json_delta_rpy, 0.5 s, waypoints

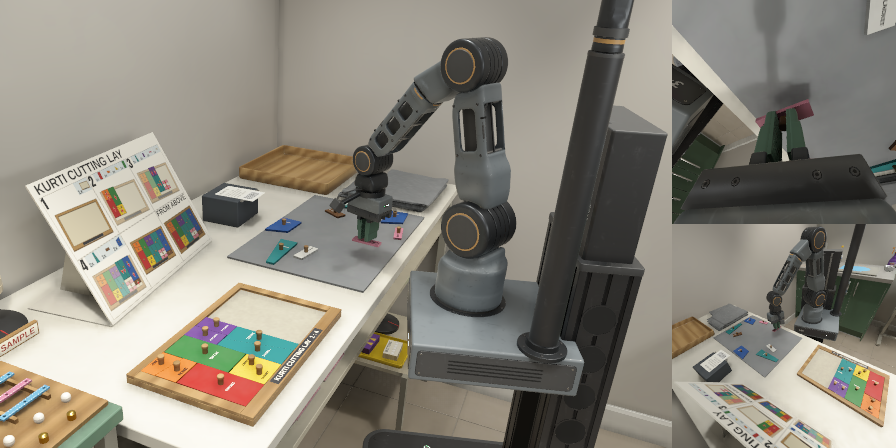R 286 -193 65, 0 0 -100, 82 -57 0, 10. Base. Camera 255 1140 651, 7 -92 -39, -99 -10 5

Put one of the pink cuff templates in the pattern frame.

{"arm": {"position": {"x": 34.2, "y": 127.2, "z": 13.8}, "rotation": {"roll": 0.5, "pitch": 0.1, "yaw": 31.7}, "grip": 0.00}}
